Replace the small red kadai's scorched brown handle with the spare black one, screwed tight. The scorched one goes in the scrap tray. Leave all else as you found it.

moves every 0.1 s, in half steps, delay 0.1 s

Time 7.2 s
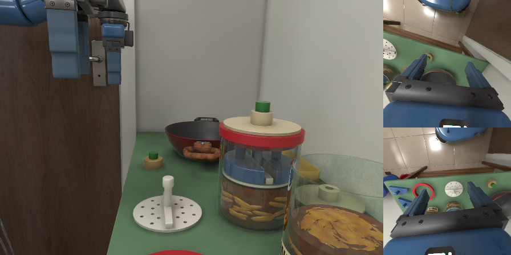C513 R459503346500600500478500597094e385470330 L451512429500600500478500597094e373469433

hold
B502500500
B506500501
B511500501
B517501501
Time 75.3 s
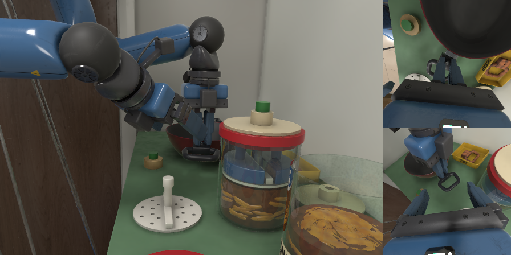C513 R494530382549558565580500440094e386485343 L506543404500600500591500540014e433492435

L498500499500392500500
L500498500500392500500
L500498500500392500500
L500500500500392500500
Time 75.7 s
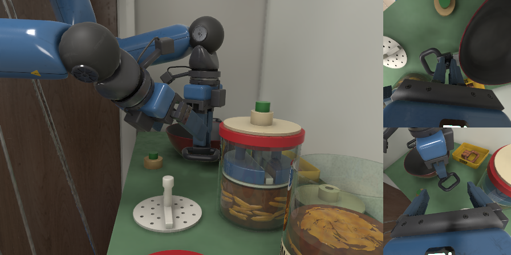C513 R494530382549558565580500440094e386485343 L506543403500600500542500591014e433492435

L500500500500392500500
L500500500498392499500
L500500500498392499500
L500500500499392502500
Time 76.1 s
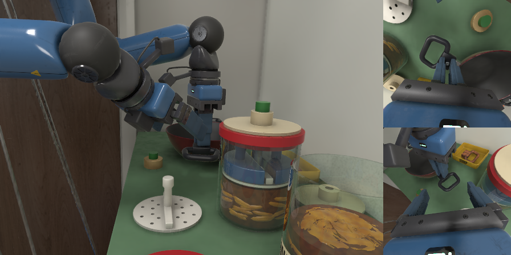C513 R495530382549558565580500440094e386485343 L506543403501600500462500592014e433492435

L500498500499392502500
L500498500500392500500
L500500500500392500500
L500500500500392500500
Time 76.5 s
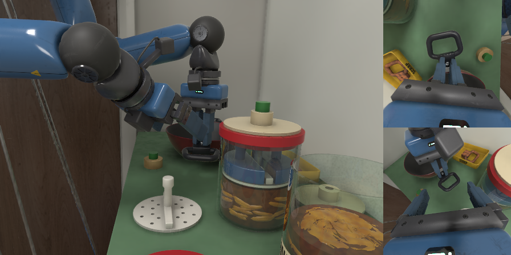C513 R495530382549558565580500440094e386485343 L506543403500600500403500525014e433492435

L499500502500392500500
L500500500500392500500
L500500500500394500493
L500498500500410500500
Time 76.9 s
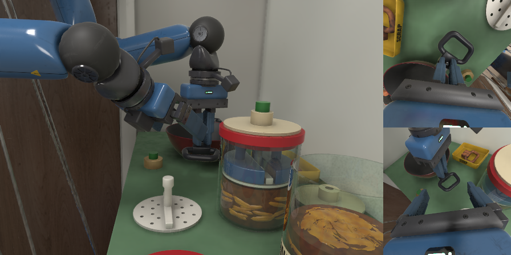C513 R494530382549558565580500440094e386485343 L506543404500600500411500455014e433492435

L500500500500436500500
L500500500500488500500
L500500500500542500500
L500500500500580500500
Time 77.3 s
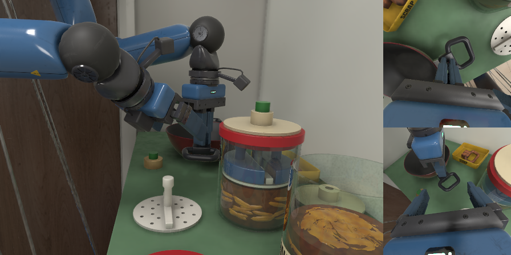C513 R494530382549558565580500440094e386485343 L506543404500600500427500432008e433492435

L500500500500600500500
L500500500500606500500
L500500500500608500500
L500500500500608500500
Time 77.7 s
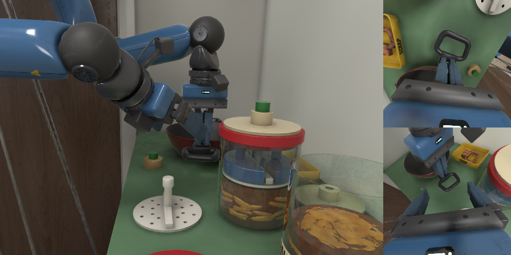C513 R494530382549558565580500440094e386485343 L506543404500600500400500500008e433492435

L500500500500608500500
L500500500500608500500
L500500500500608500500
L500500500500608500500
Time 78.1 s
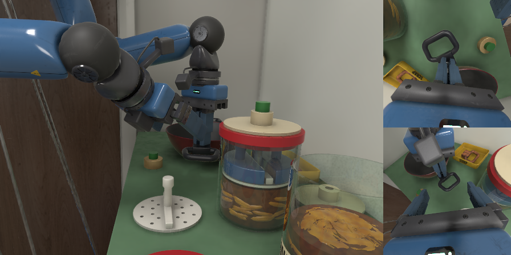C513 R494530382549558565580500440094e386485343 L506543404500600500432500573008e433492435

L500500500500608500500
L500500500500608500500
L500500500500608500500
L500500500500608500500
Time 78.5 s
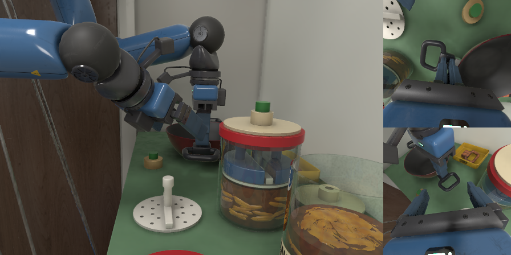C513 R494530382549558565580500440094e386485343 L506543404500600500507500600008e433492435

L500500500500608500500
L500500500500608500500
L500500500500606500500
L500500500500608500500
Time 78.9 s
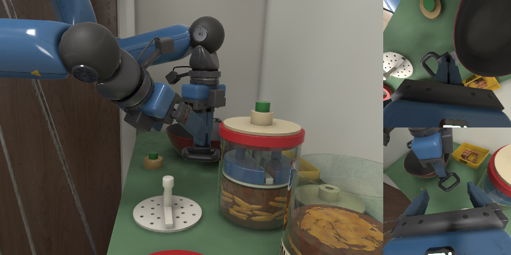C513 R494530382549558565580500440094e386485343 L506543404500600500584500554008e433492435

L500500500500608500500
L500500500500608500500
L498500499500608500500
L498500499500608500500
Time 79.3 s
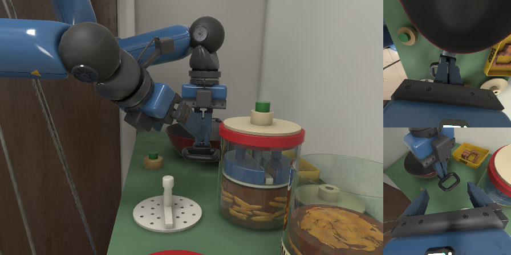C513 R494530382549558565580500440094e386485343 L506543404500600500597500475008e433492435

L500500500500608500500
L500500500500608500500
L500500500500608500500
L500500500500608500500
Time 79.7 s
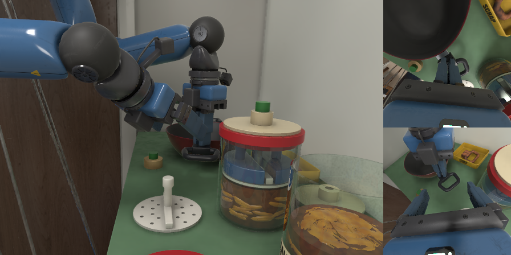C513 R494530382549558565580500440094e386485343 L506543404500600500548500412008e433492435

L500500500500604500500
L500500500500590500500
L500500500500568500506
L500500500500538500500
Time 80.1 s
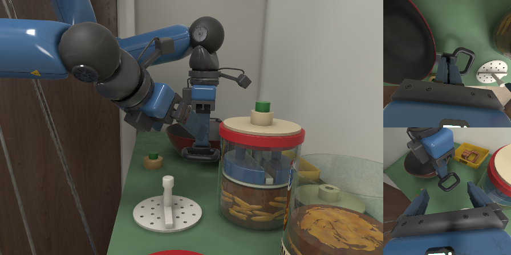C513 R494530382549558565580500440094e386485343 L506543404500600500482500402008e433492435

hold
L500500500500502500500
hold
hold
L500500500500472500500
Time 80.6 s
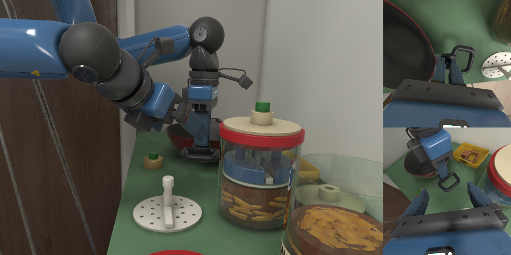C513 R494530382549558565580500440094e386485343 L506543404500600500477500403014e433492435

L500498500500440500500
L500498500500416500500
L500500500500400500500
L500500500500394500500
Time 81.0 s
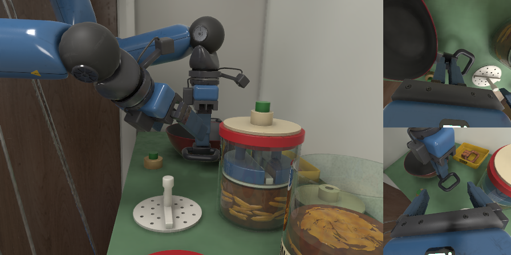C513 R494530382549558565580500440094e386485343 L506543404500600500526500403014e433492435

L500500500500392500500
L500498500500390500500
L500498500500390500500
L498500499500390500500
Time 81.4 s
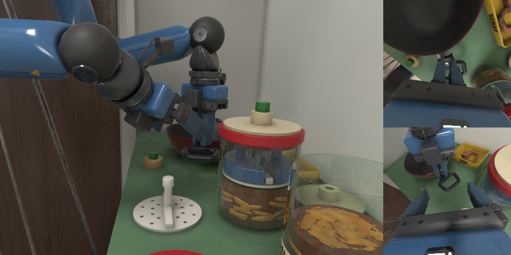C513 R494530382549558565580500440094e386485343 L506543404500600500583500445014e433492435

L498500499500392500500
L500500500500392500500
L500500500500390500500
L500500500500390500500
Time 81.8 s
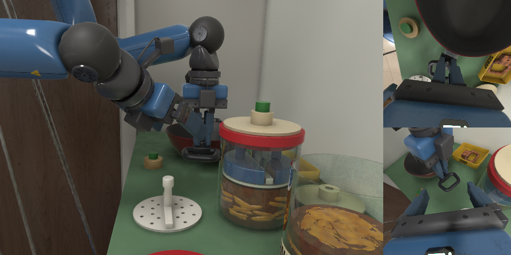C513 R494530382549558565580500440094e386485343 L506543403500600500597500524014e433492435

L499500502500392500500
L499500502500390500500
L500500500500390500500
L500498500500392500500
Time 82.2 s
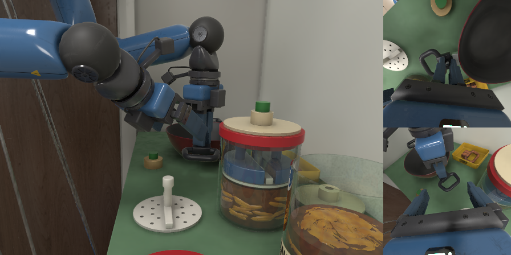C513 R494530382549558565580500440094e386485343 L506543404500600500537500593014e433492435

L500498500500392500500
L500500500500390500500
L500500500498390499500
L500500500498390499500
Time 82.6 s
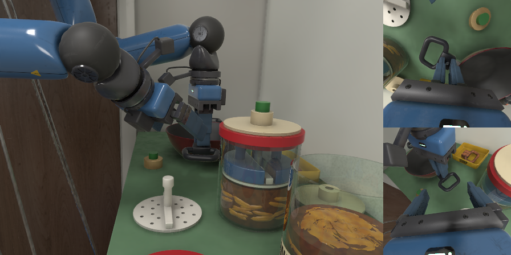C513 R494530382549558565580500440094e386485343 L506543404500600500466500594014e433492435

L500500500500392500500
L500500500499392502500
L498500499499390502500
L500500500500390500500
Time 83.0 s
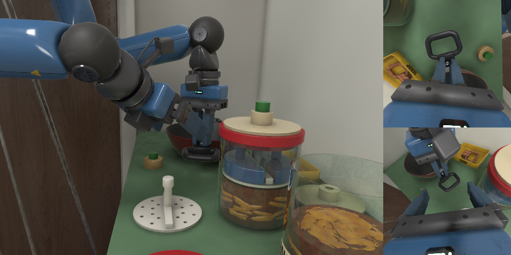C513 R494530382549558565580500440094e386485343 L506543403500600500408500539014e433492435

L500498500500392500500
L500498500500392500500
L500500500500394500493
L500500500500408500500
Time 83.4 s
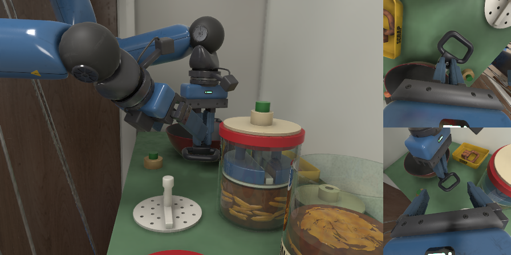C513 R494530382549558565580500440094e386485343 L506543403500600500414500449014e433492435

L500500500500434500500
L500500500500488500500
L497500500500542500500
L499500502500580500500
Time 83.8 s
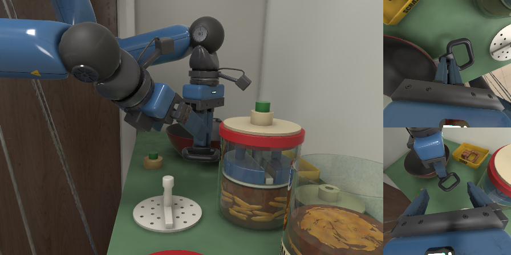C513 R494530382549558565580500440094e386485343 L506543403500600500436500423008e433492435

L500500500500602500500
L500500500500608500500
L500500500500608500500
L500500500500610500500
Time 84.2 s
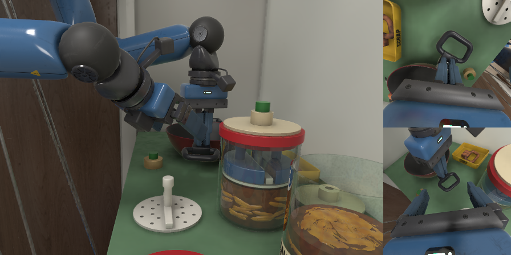C513 R494530382549558565580500440094e386485343 L506543403500600500402500483008e433492435

L500500500500610500500
L500500500500610500500
L500500500500608500500
L502500501500608500500
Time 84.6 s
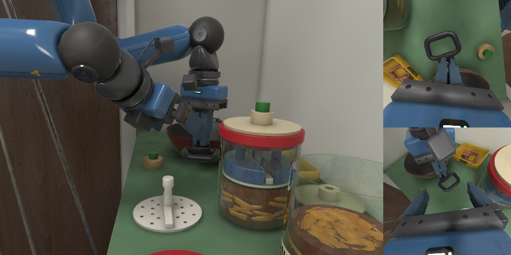C513 R494530382549558565580500440094e386485343 L506543403500600500421500561008e433492435

L502500501498610499500
L500500500498610499500
L500500500500610500500
L500500500501610498500
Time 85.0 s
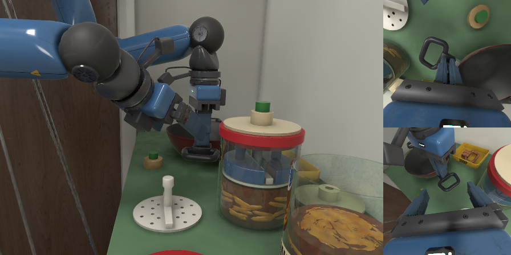C513 R494530382549558565580500440094e386485343 L506543404500600499492501600008e433492435

L500500500501608498500
L498500499500608500500
L500500497500610500500
L501500498500610500500
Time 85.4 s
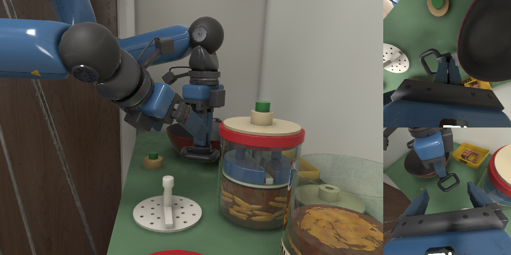C513 R494530382549558565580500440094e386485343 L506543404500600500576500565008e433492435

L500500500500610500500
L500500500500610500500
L500500500500608500500
L500500500500608500500
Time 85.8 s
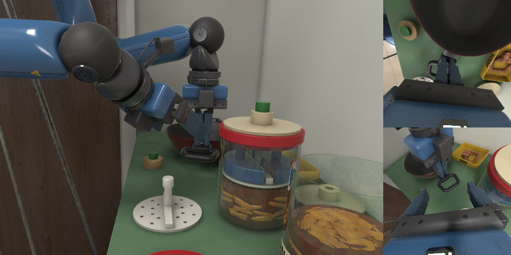C513 R495530382549558565580500440094e386485343 L506543404500600500600500498008e433492435

L498500499500610500500
L498500499500610500500
L500500500500610500500
L500500500498608499500
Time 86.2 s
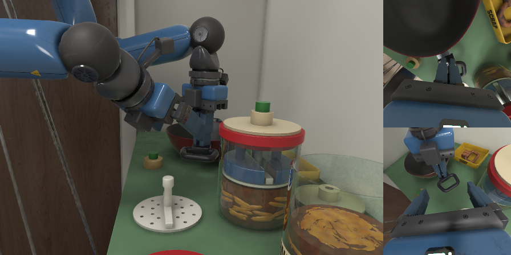C513 R494530382549558565580500440094e386485343 L506543403500600500557500418008e433492435

L500500500498606499500
L499500502500590500500
L499500502500570500506
L500500500500540500500
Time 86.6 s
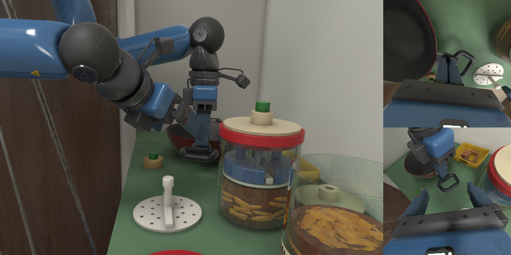C513 R494530382549558565580500440094e386485343 L506543403500600500494500400008e433492435

hold
hold
hold
hold
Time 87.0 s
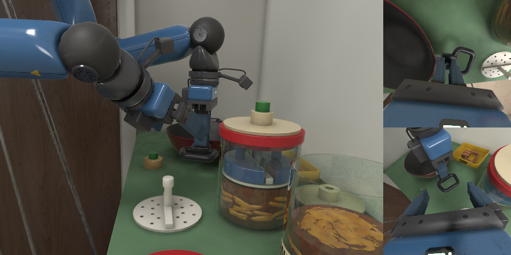C513 R494530382549558565580500440094e386485343 L506543403500600500477500403014e433492435

hold
hold
L500498500500472500500
L500498500500442500500
L500500500500418500500
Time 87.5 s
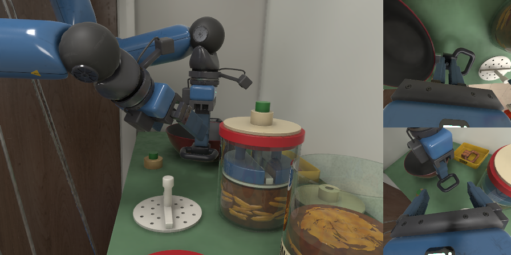C513 R494530382549558565580500440094e386485343 L506543403500600500498500400014e433492435

L499500502500402500500
L499500502500394500500
L500498500500392500500
L498498499500392500500
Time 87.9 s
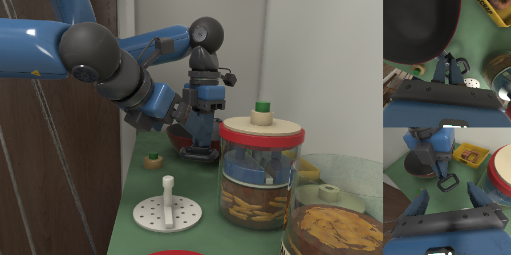C513 R494530382549558565580500440094e386485343 L506543404500600499569499428014e433492435

L498500499500394500500
L500500500500394500500
L500500500500392500500
L500500500500392500500
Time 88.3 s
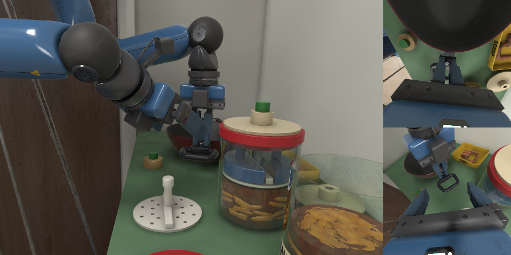C513 R494530382549558565580500440094e386485343 L506543403501600500600499502014e432492435

L500500500499392502500
L500498500499392502500
L500498500500392500500
L500500500500394500500
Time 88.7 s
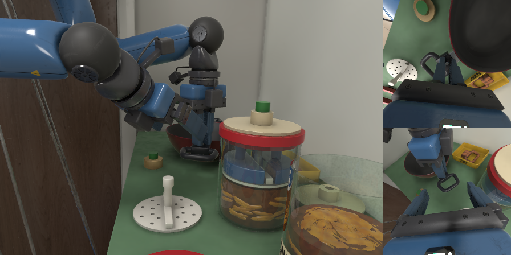C513 R494530382549558565580500440094e386485343 L506543403500600500574500567014e433492435

L498500499500394500500
L500500500500392500500
L500500500499392502500
L500500500499392502500
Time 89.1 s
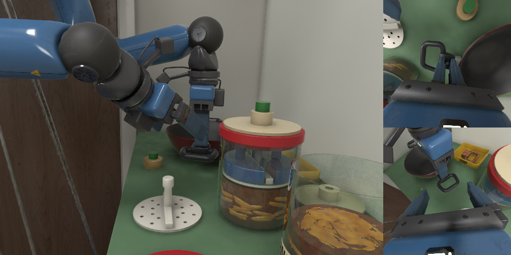C513 R494530382549558565580500440094e386485343 L506543403500600500491500600014e433492435

L500500500500392500500
L499500502500392500500
L499498502500392500500
L500498500500392500500
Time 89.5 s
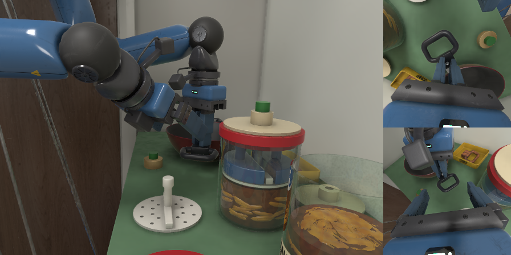C513 R495530382549558565580500440094e386485343 L505543403500600500428500569014e433492435

L501500498500394500500
L500500500500394500500
L500500500500392500500
L500500500500392500500
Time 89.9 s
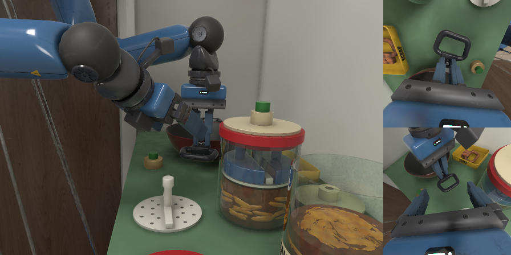C513 R495530382549558565580500440094e386485343 L506543403500600500401500484014e433492435

L500500500500396500495
L498500499500412500500
L498500499500436500500
L500500500500488500500
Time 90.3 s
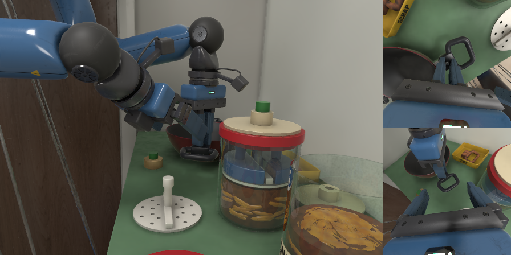C513 R494530382549558565580500440094e386485343 L506543403500600500428500430010e433492435

L500500500500542500497
L500500500500580500500
L499500502500600500500
L499500502500606500500
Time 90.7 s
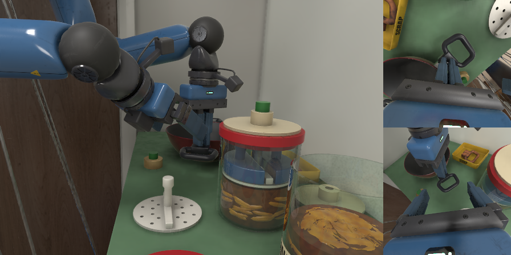C513 R494530382549558565580500440094e386485343 L505543403500600500404500470008e433492435

L500500500500606500500
L502500501500608500500
L502500501500608500500
L500500500500608500500
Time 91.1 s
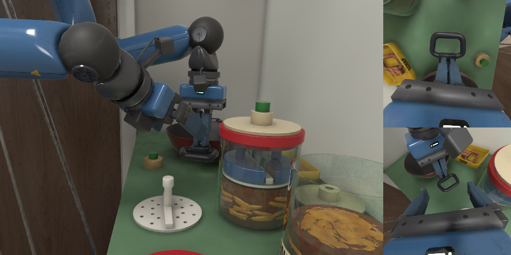C513 R494530382549558565580500440094e386485343 L505543403500600500408500540008e433492435

L500500500500608500500
L500500500500608500500
L500500500500608500500
L500500500500608500500
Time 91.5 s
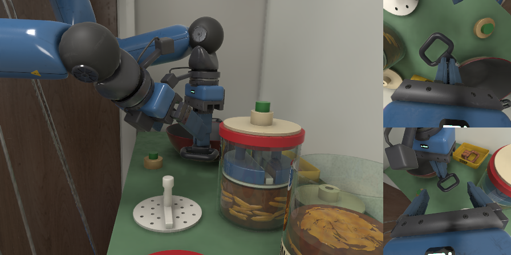C513 R494530382549558565580500440094e386485343 L505543403500600500477500597008e433492435

L500500500500608500500
L500500500500608500500
L500500500500608500500
L500500500500606500500
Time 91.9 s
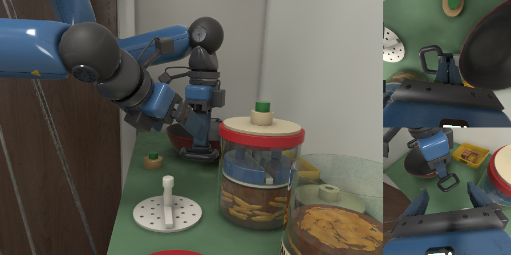C513 R494530383549558565580500440094e386485343 L505543404500600500547500588008e433492435

L501500498500606500500
L500500497500608500500
L498500499500608500500
L500500500500608500500
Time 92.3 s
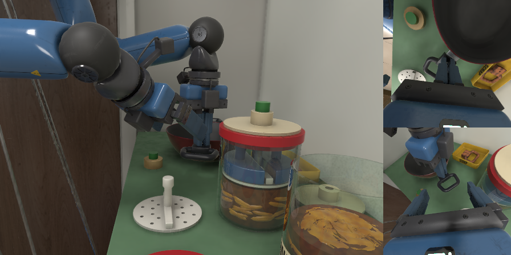C513 R494530382549558565580500440094e386485343 L505543403500600500599500516008e433492435

L500500500500608500500
L500500500500608500500
L500500500500610500500
L500500500500610500500
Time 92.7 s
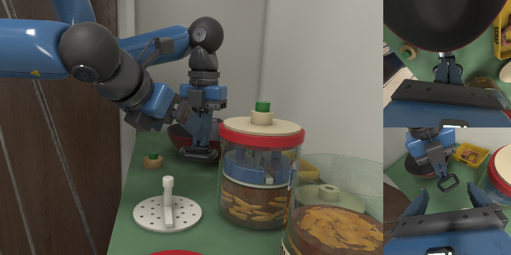C513 R494530382549558565580500440094e386485343 L505543403500600500585500447008e433492435

L500500500498608499500
L501500498498608499500
L500500500500606500500
L502500501500590500500
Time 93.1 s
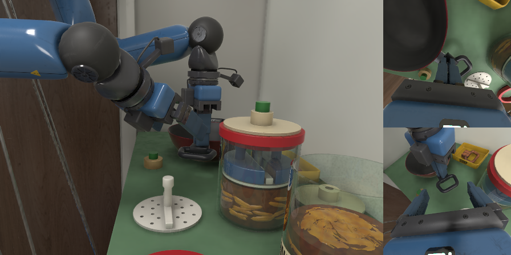C513 R494530382549558565580500440094e386485343 L505543403500600500520500402008e432492435

L502500501500570500506
L500500500501540498500
L500500500
hold
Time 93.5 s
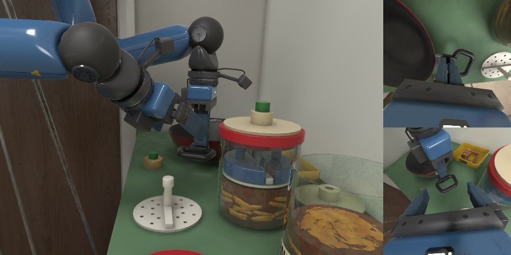C513 R494530382549558565580500440094e386485343 L505543403500600500477500403008e433492435

hold
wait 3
L497500500499476502500
L497500500499448502500
L497498500500424500500
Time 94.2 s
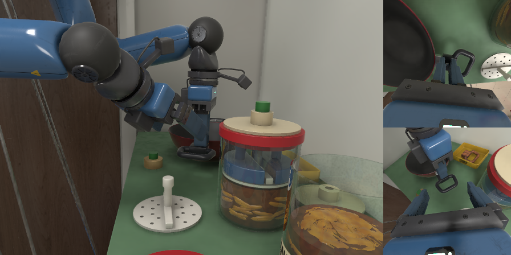C513 R494530382549558565580500440094e386485343 L505543403500600500484500401014e432492435

L494498501500408500500
L497498500500402500500
L500498500500402500500
L500500500500402500500
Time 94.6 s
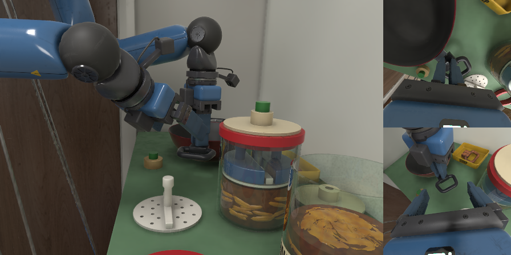C513 R494530382549558565580500440094e386485343 L505543404500600500548500412014e432492436

L500500500500400500500
L500500500500400500500
L500500500500402500500
L500500500500402500500
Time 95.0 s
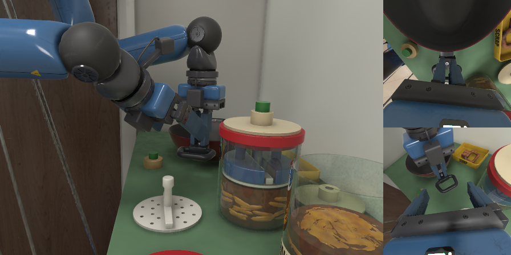C513 R495530382549558565580500440094e386485343 L505543404500600500595500469014e432492436

L500500500500400500500
L500500500500400500500
L500500500500404500495
L500500500499418502500
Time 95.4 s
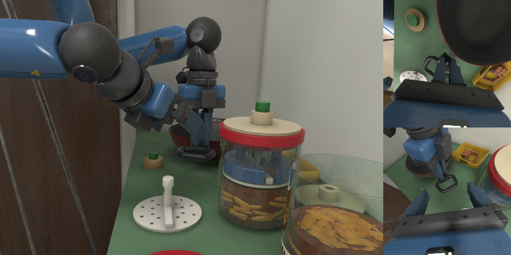C513 R494530382549558565580500440094e386485343 L505543404501600500590500543014e432492436

L500500500499440502500
L500500500500490500500
L500500500500540500500
L500500500500574500497
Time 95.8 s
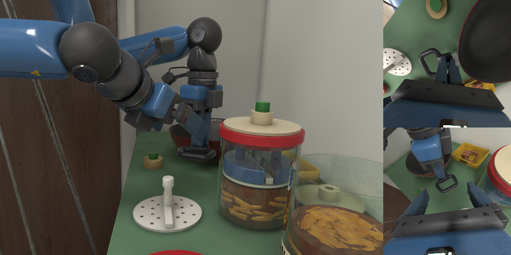C513 R494530382549558565580500440094e386485343 L505543404500600500571500571009e432492436

L500500500500592500500
L500500500500598500500
L500500500500598500500
L500500500501600498500
